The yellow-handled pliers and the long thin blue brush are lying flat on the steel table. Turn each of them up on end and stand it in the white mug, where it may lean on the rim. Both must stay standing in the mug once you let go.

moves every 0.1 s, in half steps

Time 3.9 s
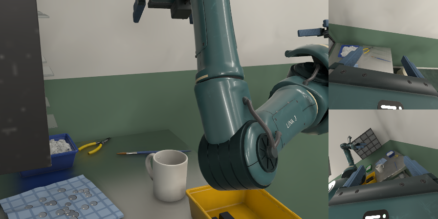C518 R611517502403507478481531593110e674588517 L500509428477549584596501527110e525548349

L500500500500500500460
L495510506500496500460
L488524516499488497460
L481536526499482497460
L477548533497476496460
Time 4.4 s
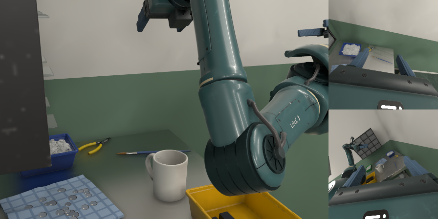C518 R611517502403507478481531593110e674588517 L497515432469550581593500536074e527549348

L472560540498470495464
L466568546498466495500
L465572549498464495500e500478500
L465572549496464494500e483472512
L464572551496464494500e472468520
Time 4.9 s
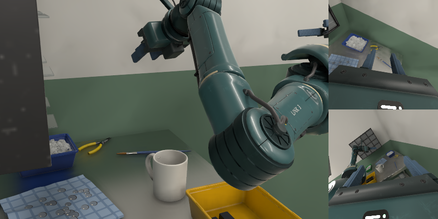C518 R611517502403507478481531593110e674588517 L487534445448555565576496565042e528544347

L464572551498464495500e458468531
L464572551498464495500
L464574551496464494500
L465572549496462494500
L465572549498462495500
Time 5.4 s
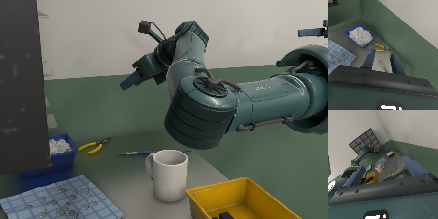C518 R611517502403507478481531593110e674588517 L477554459432560542549495587042e513537361

L464572551498462495500
L462574550496462494500
L462574550496464494500
L464574551496464494500
L464572551498462495500
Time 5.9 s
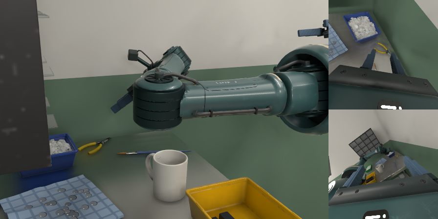C518 R611517502403507478481531593110e674588517 L467574473426565515516496599042e499542388

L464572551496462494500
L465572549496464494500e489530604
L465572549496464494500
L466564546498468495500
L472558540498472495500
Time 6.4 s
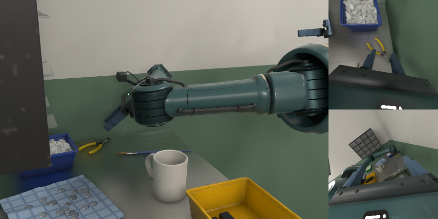C518 R611517502403507478481531593110e674588517 L457593486429570489483499599042e496551415

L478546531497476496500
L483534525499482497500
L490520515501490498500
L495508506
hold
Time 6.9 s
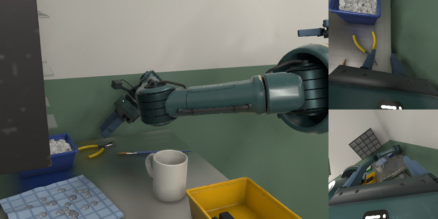C518 R611517502403507478481531593110e674588517 L454599490432571480472500596042e498555427

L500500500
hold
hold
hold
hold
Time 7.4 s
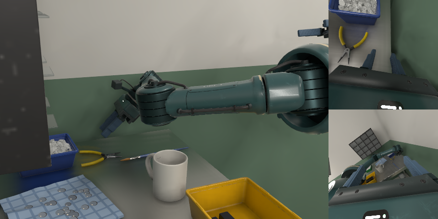C518 R611517502403507478481531593110e674588517 L454599490432571480472500596042e498555427

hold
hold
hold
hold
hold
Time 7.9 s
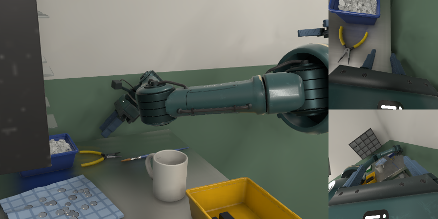C518 R611517502403507478481531593110e674588517 L454599490432571480472500596042e498555427

L505500480
L512500457
L517502437
L521502426498498499500
L520504423
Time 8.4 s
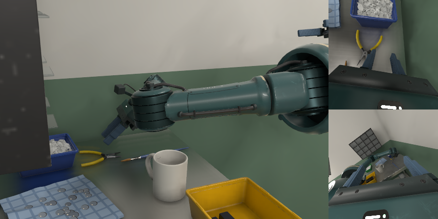C518 R611517502403507478481531593110e674588517 L458600475432570480471500596042e496553414

L520506427
L517508442
L511510459
L506506478
L501502494
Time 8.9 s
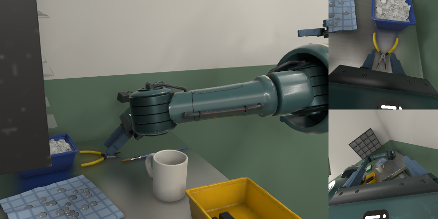C518 R611517502403507478481531593110e674588517 L462601464432570480471500596042e496551402

hold
hold
hold
L499502502501500498500
L498504504
L497506505
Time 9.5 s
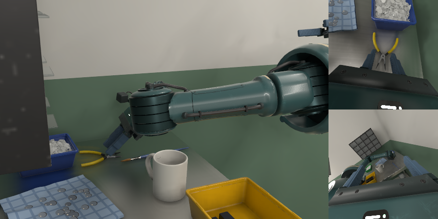C518 R611517502403507478481531593110e674588517 L461602464433571479471500596042e496551402

L497506505
L498508504
L500510500
L502512501
L502510501
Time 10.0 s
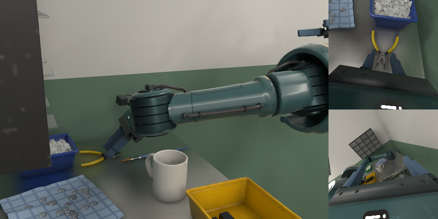C518 R611517502403507478481531593110e674588517 L461604465433571479471500596042e496552403

L500510500
L500512500
L500512500
L500512500
L500500500
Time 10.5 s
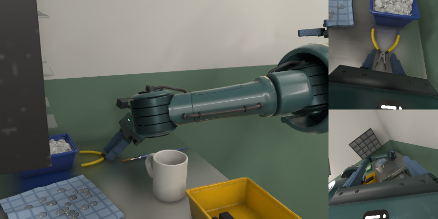C518 R611517502403507478481531593110e674588517 L461606465432571479471500596042e496552403

hold
hold
hold
hold
hold
L500500500502500501460
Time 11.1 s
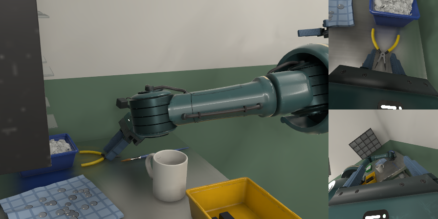C518 R611517502403507478481531593110e674588517 L461606465433571479471500596042e496552403

L500500500502498501460
L500500500500500500462
hold
hold
hold
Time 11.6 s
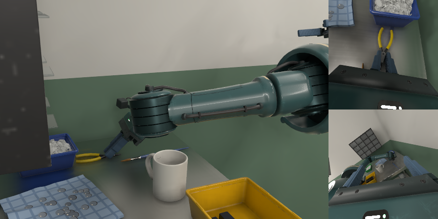C518 R611517502403507478481531593110e674588517 L461606465433571480471500596013e496552403

hold
hold
L507480504
L514458507501498498500
L517438506504496497500
L517426506508492493500
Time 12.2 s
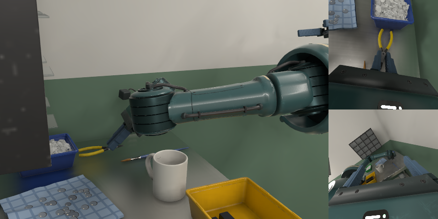C518 R611517502403507478481531593110e674588517 L464598466434572480470499595013e496550403

L513416502515486487500
L508410497520482483500
L506412487520482481500
L508420479522480482500
L511430472522480482500
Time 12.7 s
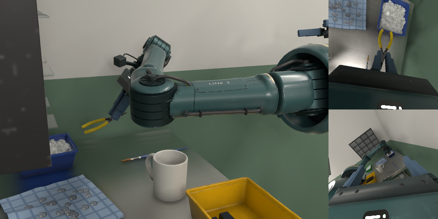C518 R611517502403507478481531593110e674588517 L467575464449585485454488588013e496545399

L517436466521480479500
L524446460521480479500
L530454457523480480500
L535462455523480480500
L539472452521480479500
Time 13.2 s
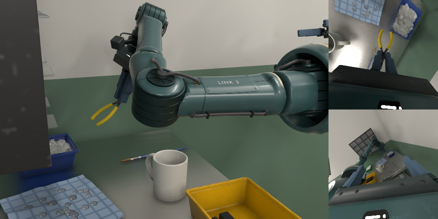C518 R611517502403507478481531593110e674588517 L474561453468595497436480574013e499539387

L544480450521482479500
L549488450521482479500
L551494451521480479500e540488424
L551500451521480479500e547494423
L550500453523480480500e554500422
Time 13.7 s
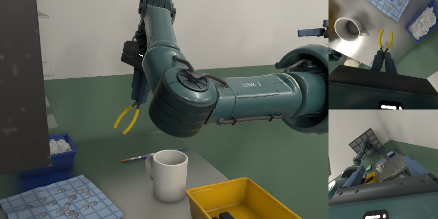C518 R611517502403507478481531593110e674588517 L486558442483598512422479558013e509536366

L548500452524480478500e559506424
L546500456522482477500
L543502459521482479500
L538502463521480479500
L535498466523480480500
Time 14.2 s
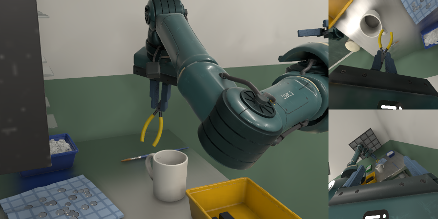C518 R611517502403507478481531593110e674588517 L500558429499594534408486536013e526539348

L529498472521482479500
L524500478520482481500
L516500486518484482500
L509498491516486486500e529522485
L504500495512490490500e517522493
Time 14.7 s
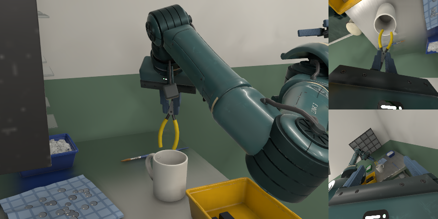C518 R611517502403507478481531593110e674588517 L506558423507585552402497519013e539545340

L503500499508492493500
L500498500504496495500
hold
hold
hold
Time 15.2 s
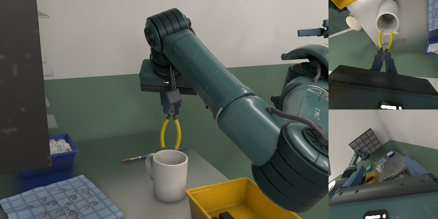C518 R611517502403507478481531593110e674588517 L506557423508583555401499516013e541547340

L502516496498498499500
L501534494496498498500
L501548494496498500500
L499556493496498500500
L499558493e521518493
